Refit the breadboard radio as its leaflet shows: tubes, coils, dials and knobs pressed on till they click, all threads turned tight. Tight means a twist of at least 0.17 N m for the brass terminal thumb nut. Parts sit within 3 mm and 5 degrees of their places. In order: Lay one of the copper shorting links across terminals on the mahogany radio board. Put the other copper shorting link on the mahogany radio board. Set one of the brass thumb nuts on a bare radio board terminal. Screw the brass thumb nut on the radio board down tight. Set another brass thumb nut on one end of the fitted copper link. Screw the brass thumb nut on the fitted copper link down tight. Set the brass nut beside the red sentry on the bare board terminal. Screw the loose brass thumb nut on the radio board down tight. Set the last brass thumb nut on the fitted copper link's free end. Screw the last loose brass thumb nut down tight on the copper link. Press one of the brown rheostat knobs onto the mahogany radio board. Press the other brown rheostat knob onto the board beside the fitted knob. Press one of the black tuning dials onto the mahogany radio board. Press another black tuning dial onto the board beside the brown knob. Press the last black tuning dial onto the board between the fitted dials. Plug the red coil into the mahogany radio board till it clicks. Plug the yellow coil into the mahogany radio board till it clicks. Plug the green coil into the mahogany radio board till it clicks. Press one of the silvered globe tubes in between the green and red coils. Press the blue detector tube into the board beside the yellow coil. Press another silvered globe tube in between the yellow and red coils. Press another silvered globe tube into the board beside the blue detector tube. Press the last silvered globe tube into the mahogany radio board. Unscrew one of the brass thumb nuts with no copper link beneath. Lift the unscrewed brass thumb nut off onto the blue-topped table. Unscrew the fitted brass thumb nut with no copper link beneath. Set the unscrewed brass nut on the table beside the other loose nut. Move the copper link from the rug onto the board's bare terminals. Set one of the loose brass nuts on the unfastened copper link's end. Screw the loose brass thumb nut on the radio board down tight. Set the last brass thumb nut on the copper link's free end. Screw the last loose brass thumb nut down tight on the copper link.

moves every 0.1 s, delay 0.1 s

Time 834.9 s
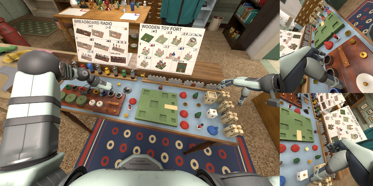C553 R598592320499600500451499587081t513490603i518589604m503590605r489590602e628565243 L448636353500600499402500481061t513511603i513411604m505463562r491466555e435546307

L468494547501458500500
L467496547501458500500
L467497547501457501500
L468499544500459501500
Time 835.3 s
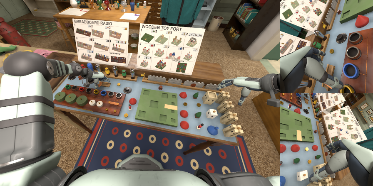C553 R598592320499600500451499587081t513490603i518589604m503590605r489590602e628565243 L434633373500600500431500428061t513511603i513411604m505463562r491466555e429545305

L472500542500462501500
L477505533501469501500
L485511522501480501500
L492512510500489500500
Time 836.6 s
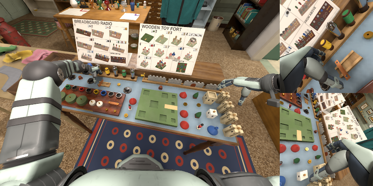C553 R598592320499600500451499587081t513490603i518589604m503590605r489590602e628565243 L422639390499600500481500402061t513511603i513411604m505463562r491466555e429554308

L500528499500499500500
L500524499500499500500
L499518499
L500513499
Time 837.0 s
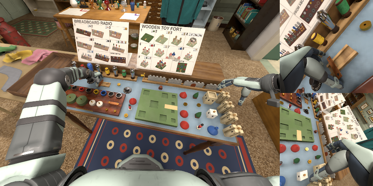C553 R598592319499600500451499587081t513490603i518589604m503590605r489590602e628565243 L422650390499600500482500402061t513511603i513411604m505463562r491466555e430562309

L500510499
hold
hold
L499500499
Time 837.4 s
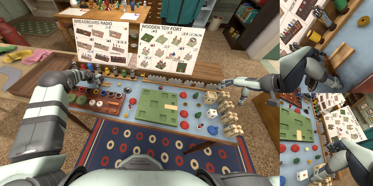C553 R598592319499600500451499587081t513490603i518589604m503590605r489590602e628565243 L422653390498600500482500402061t513511603i513411604m505463562r491466555e430566310

hold
Lt500493501i500502500
L499501500t500490501i500505501
L499501501i500507501
Lt500494500i500509501
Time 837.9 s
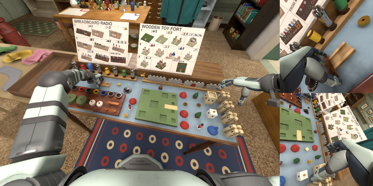C553 R598592319499600500451499587081t513490603i518589604m503590605r489590602e628565243 L421653390498600500482500402051t513503604i513415605m505463562r491466555e429566310

Lt500495501i500508501
Lt500493501i500507501m500500497r500500498
Lt500491501i500508501
Lr500500498
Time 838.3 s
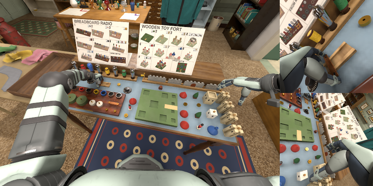C553 R598592319499600500451499587081t513490603i518589604m503590605r489590602e628565243 L421653390498600500482500402047t513501604i513419605m505463561r491466554e429567310

Lm500500497r500500498
hold
Lm500500497r500500498
hold
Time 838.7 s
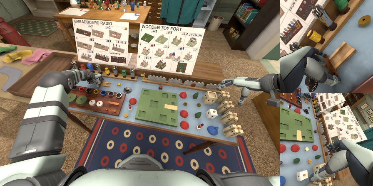C553 R598592319499600500451499587081t513490603i518589604m503590605r489590602e628565243 L421653390498600500482500402047t513501604i513419605m505463557r491466552e429567310

hold
L499490499500502500500r500499498
L501479496500505500500
L505472487500514500500
L511473476500522500500
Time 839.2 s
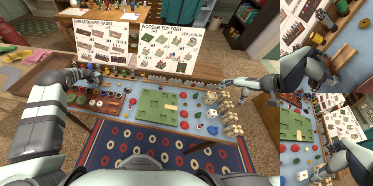C553 R598592319499600500451499587081t513490603i518589604m503590605r489590602e628565243 L422649390498600500479500402047t513501604i513419605m505463556r491465550e429563309

L516478467500527499500
L520484460500530499500
L521490456500531500500
L522493455499531500500
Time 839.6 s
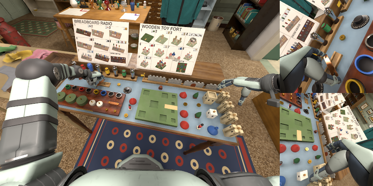C553 R598592319499600500451499587081t513490603i518589604m503590605r489590602e628565243 L428640377499600501445500416047t513501604i513419605m505463556r491465549e428551306

L522496455499531500500
L521497455500531500500
L522499455500532500500
L522500455499532500500
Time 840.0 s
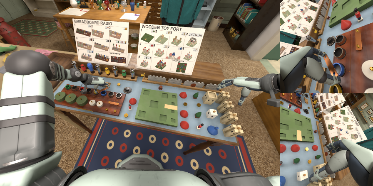C553 R598592320499600500451499587081t513490603i518589604m503590605r489590602e628564243 L438637359498600501414499449047t513501604i513419605m505463556r491465549e431544305

L522501455499531500500
L522502455499530499500
L521504458499528499500
L517505464500525500500
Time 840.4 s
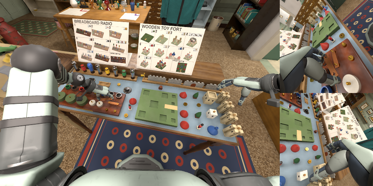C553 R598592320499600500451499587081t513490603i518589604m503590605r489590602e628564243 L447637341499600501400499491047t513501604i513419605m505463556r491465549e438541305

L512509475500517500500
L507512486499510500500
L502510494
hold
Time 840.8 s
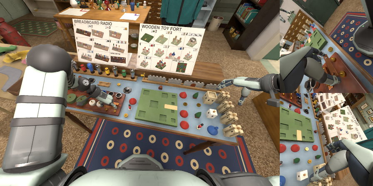C553 R598592320499600500451499587081t513490603i518589604m503590605r489590602e627564243 L453640330499600501402499518047t513501604i513419605m505463556r491465549e445542306

L499501499500500500500
hold
L499502499
L499506499499500499500
L499510499
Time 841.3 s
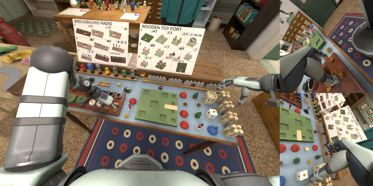C553 R598592320499600500451499587081t513490603i518589604m503590605r489590602e628565243 L453641329499600500402499519047t513501604i513419605m505463556r491465549e445543306

L499510499499499499500
L500508499
L500507499
L500507499
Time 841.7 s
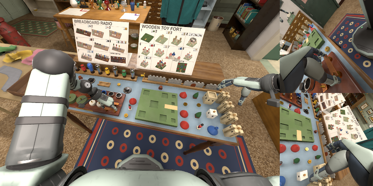C553 R598592320499600500451499587081t513490603i518589604m503590605r489590602e628564243 L453645329500600499402501518047t513501604i513419605m505463556r491465549e444546307

L499507499
L499506499
L499504499
hold
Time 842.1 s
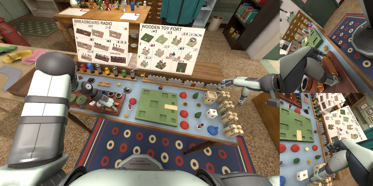C553 R598592320499600500451499587081t513490603i518589604m503590605r489590602e628564243 L453647329500600499402501518047t513501604i513419605m505463556r491465549e444548308

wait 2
Rr500499500
Ri501500500m501500500r500483501
Ri502500500r501456489
Rm502500500r502447464
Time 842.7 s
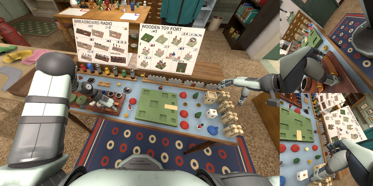C553 R598592320499600500451499587081t513490603i518589604m504590605r490579603e628564243 L453648329500600499402501518047t513501604i513419605m505463556r491465549e444548308

Rr502465456
Rr501488467
hold
Rr500500495
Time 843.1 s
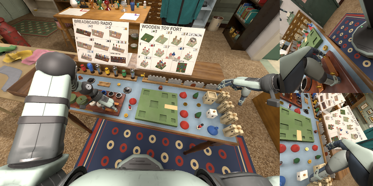C553 R598592320499600500451499587081t513489603i520589604m505590605r491533558e628564243 L453648329500600499402501518047t513501604i513419605m505463556r491465549e444548308

R500502500t500502501i500496501m500498500 Lt500494501i500506501
R501507508t500505501i500492501m500495500 Lt500498500i500502500
R501514516500499500500t500508501i500490501m500492500 L500499500t500501500i500499500
R501527521500498500500t500510501i500490500m500490500 L500491500
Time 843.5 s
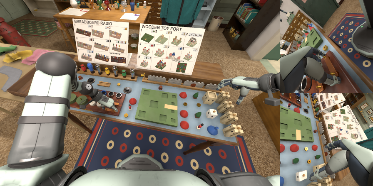C553 R599594322499600500451499587079t513493604i520583605m505586605r491533556e627564244 L453648329500600499402501518048t512502604i513419605m505463556r491465549e444548308

R502537523501498500500t500510500i500490500m500489500 L498481499500499500500t500501500i500499500
R503545523501498500500t500511500i500489500m500489500 L489473497501491500500t500501500
R503548522501498499500t500511500i500489500m500489500e498502515 L480468496501482500500t500503500i500497500
R502550521501498499500t500510500i500496500m500490500e497502518 L471466495500476500500t500506500i500495500m500500502r500501502
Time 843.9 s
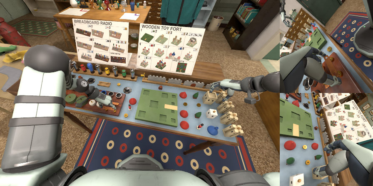C553 R600610332499600500448500586053t513506605i520569606m505573605r491533556e627562247 L450639329500600500400500510051t512503604i513417605m505463556r491465549e443542306

R501551520501498500500t500504500i500497500m500495500e496498519 L466466494500474500500t500507499i500494499m500500504r500501504
R502547518501498500500t500503500m500496500 L463466494500472500500m500500505r500501505
R502542515501498500500t500501500i500498500m500499500 L463466494500472500500i500499500m500500504e487471476
R501535510t500507499i500495499m500496499r500500498 L462466493500472500500r500500502
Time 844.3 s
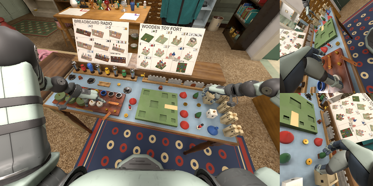C553 R601630340500600500446500584040t513513605i520565606m505565605r491533556e625561255 L436624326500600500404500471061t512511603i513410604m505464560r491466554e436528297

R500526505501499500500t500502500i500499500m500499500r500501500 L462468493500473500500r500500501
R500514501 L461470493500473500500m500500501
R499505499r500500501 L460472493500474501500
Rm500501500 L461477493499475501500
